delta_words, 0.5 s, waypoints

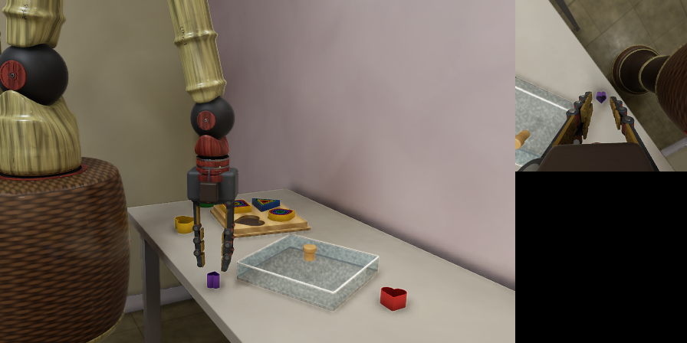R -81 381 903, 0 100 1, -99 0 11, 37. Base. Camera 446, 0 22 98, 100 -2 0

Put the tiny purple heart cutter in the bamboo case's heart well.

R left 1 down 29 away 2 tipaway 0 B500500500
